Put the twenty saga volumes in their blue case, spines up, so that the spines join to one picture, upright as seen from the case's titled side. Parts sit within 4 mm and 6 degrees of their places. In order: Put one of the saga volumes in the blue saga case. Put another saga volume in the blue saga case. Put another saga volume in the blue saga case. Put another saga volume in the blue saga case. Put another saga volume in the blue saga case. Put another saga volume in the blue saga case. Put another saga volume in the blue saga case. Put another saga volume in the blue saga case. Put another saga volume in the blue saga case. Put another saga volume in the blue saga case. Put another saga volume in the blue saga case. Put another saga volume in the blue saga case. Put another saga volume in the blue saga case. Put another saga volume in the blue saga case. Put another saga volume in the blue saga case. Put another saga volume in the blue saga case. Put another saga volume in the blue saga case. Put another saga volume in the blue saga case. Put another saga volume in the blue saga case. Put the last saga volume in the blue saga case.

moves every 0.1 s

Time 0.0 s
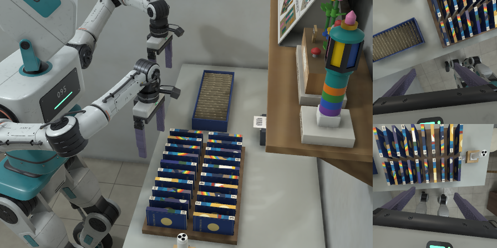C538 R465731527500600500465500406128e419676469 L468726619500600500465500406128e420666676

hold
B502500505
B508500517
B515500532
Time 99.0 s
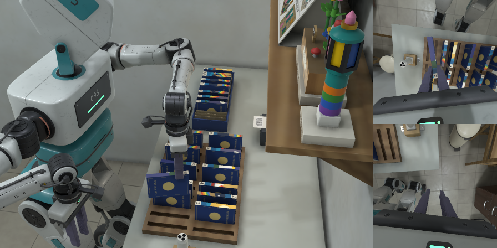C538 R419752449500600500465500406032e350697421 L487741504501600499483501598014e487677577

L509499562501462501500e516490559
L510501565501460501500e512494562
L510501566501460501500e506494563
L510500565501460501500e500495563
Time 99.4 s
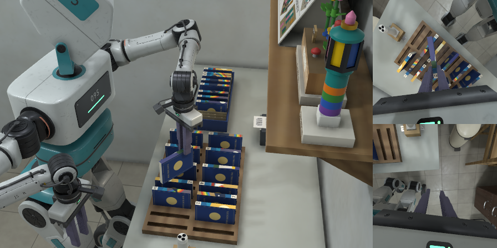C538 R419752449500600500465500406032e350697421 L491741532501600500430501572014e493674604

L510500565501460501500e495498562
L509501565501460501500e490501562
L509501565501460501500e485503561
L510501565501460501500e480505560
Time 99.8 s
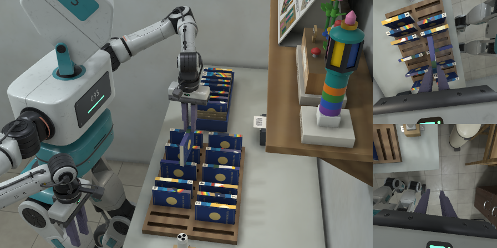C538 R419752449500600500465500406032e350697421 L495741560500600500402500520014e488674631

L510500565501459501500e476510558
L510500565501459500500e471512556
L510501565501460500500
L510501565501460501500
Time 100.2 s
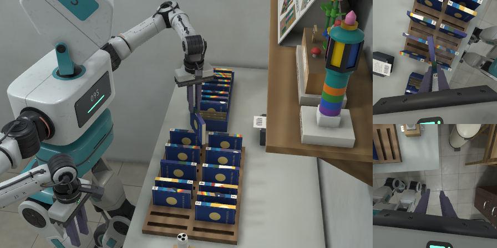C538 R418752449500600500465500406032e350697421 L499741588500600500408500460014e476679656

L511501566501460501500
L511500566501460500500
L511500565501460500500
L510500562501461500500
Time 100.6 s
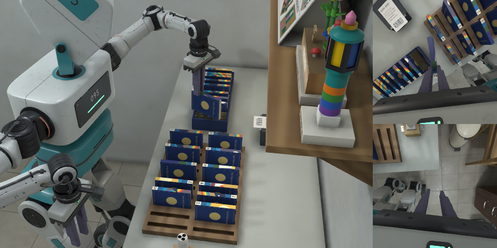C538 R418752449500600500465500406032e350697421 L503741616499600500447500415014e460690672

L510501558501464500500
L508502547501471500500
L506504535501479500500
L504511520501488499500
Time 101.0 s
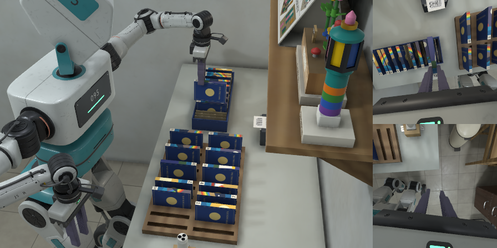C538 R419752449500600500465500406032e350697421 L506743634499600500483500401014e450697677

L502519509500495500500
L501526503
L501529501
L500523500
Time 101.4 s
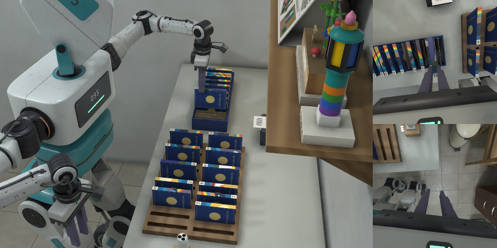C538 R419752449500600500465500406032e350697421 L507754635499600500485500401014e448699679

L500514499500500499500
L500506499
hold
L500500500
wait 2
L500501500
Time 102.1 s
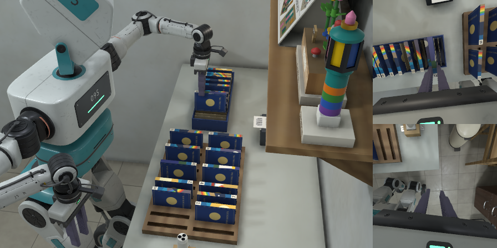C538 R419752449500600500465500406032e350697421 L507757635500600500485500401014e447699679

L501504500501500500500
L501506500
L501507500
L500508500
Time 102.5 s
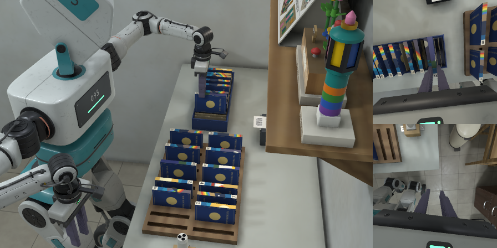C538 R419752449500600500465500406032e350697421 L507759635499600501485501401014e447699679

L500508500
L500506500
hold
L499502500
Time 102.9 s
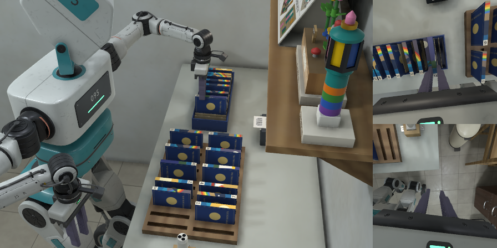C538 R419752449500600500465500406032e350697421 L507762635500600501485501401014e447699679

L499501500
hold
hold
L499506500
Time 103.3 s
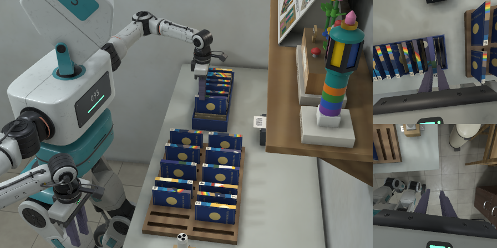C538 R419752449500600500465500406032e350697421 L507762635500600501485501401014e447699679

L499512500
L500515500
L500514500
L500510500
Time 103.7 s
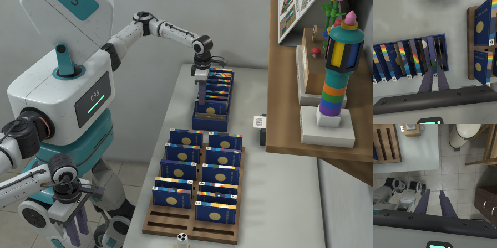C538 R419752449500600500465500406032e350697421 L507768635500600501485501401014e447700679

L500506500500500501510
L500502500500500500509
hold
hold
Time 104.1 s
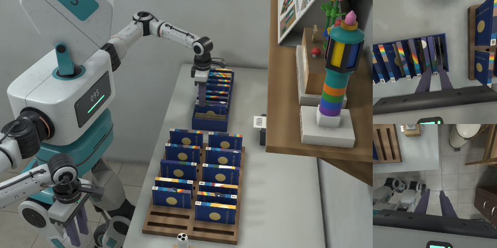C538 R418752449500600500465500406032e350697421 L507769635500600501485501401023e447700679

L500500500
hold
L500499499
L498491494
L496482487500500500509
L492480474
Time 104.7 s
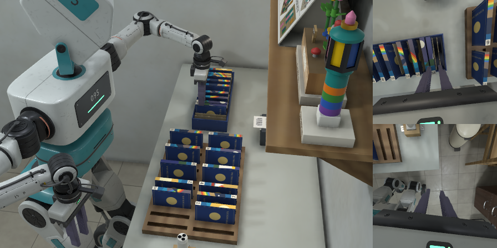C538 R419752449500600500465500406032e350697421 L506765632500600501485501401023e448699678

L488482460
L484489448
L482496441
L481500438499500501500e537482476
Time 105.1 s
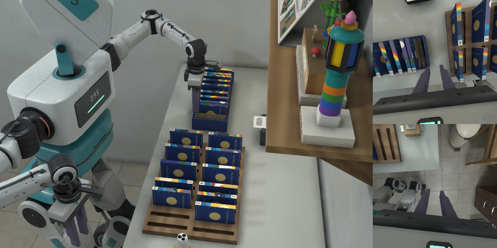C538 R418752449500600500465500406032e350697421 L500760611500600502485502401032e459695673

L480501437
L480500438
L481500437
L481500437
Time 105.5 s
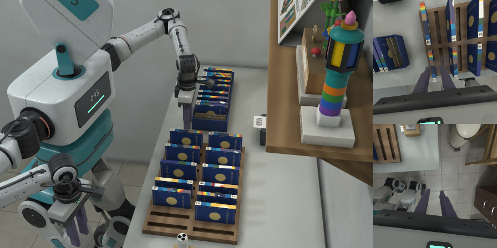C538 R418752449500600500465500406032e350697420 L492760584500600502485502401032e477687656

L481500436e535485445
L481501436e530486440
L481500437e524489437
L481501437498500500500
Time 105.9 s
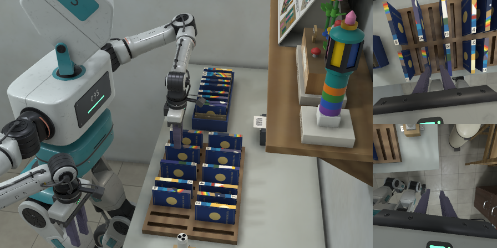C538 R418752449500600500465500406032e350697420 L483761557500600502486502401032e491681629

L482503436
L482507436
L482510437e501503434
L484511444
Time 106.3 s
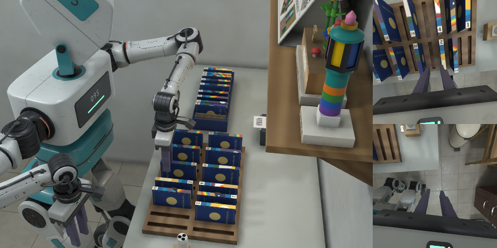C538 R419752449500600500465500406032e350697420 L475763529500600501485501401032e494682600

L487510453
L492508467
L496505480
L499502491
